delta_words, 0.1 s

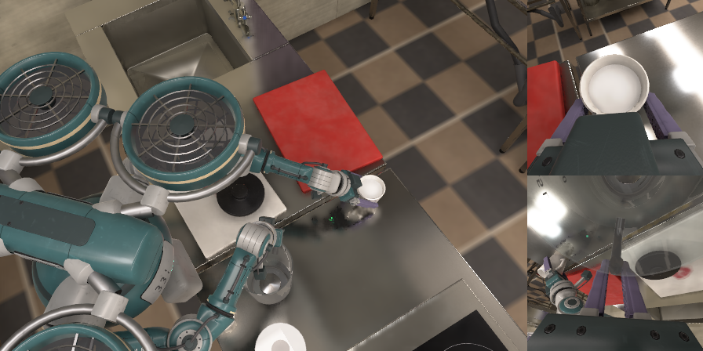R -54 1033 371, 14 90 40, -98 6 21, 18. L 219 1165 528, 67 73 14, 20 0 -98, 70. Camera 1204, -7 89 46, 100 8 0

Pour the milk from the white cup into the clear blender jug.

R left 10 away 1 ccw 6 close 18 L up 16 near 1 cw 1 close 10
